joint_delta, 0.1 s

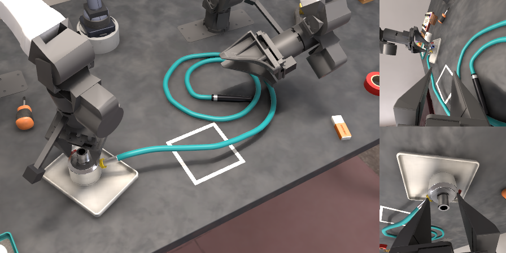R joints 24 16 98 71 76 -112, 368 -163 65, -17 18 -97, -70 -71 -1, 53. L joints -9 16 117 73 23 -14, 290 182 117, -3 -94 -35, -24 35 -91, 40. Camera 913 -264 800, -55 33 -77, 45 89 6

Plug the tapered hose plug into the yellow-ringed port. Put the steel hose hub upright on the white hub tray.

R497497485516501498500 L500483509468513545500
